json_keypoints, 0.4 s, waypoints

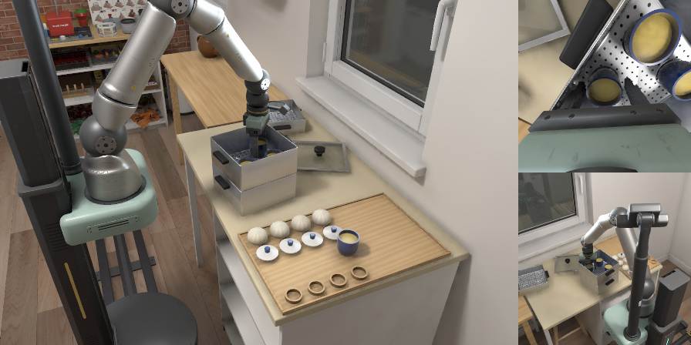R 495 76 132, 1 0 -100, -61 -80 0, 73. Base. Camera 52 -1066 837, 30 78 -55, 93 -37 -1
{"arm": {"points": [494.3, 76.3, 251.5, 523.0, 112.9, 131.6, 466.9, 39.3, 131.5]}, "base": [0.0, 0.0, 0.000]}

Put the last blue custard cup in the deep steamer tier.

{"arm": {"points": [497.6, 63.5, 306.6, 526.2, 100.0, 186.6, 470.1, 26.3, 186.6]}}
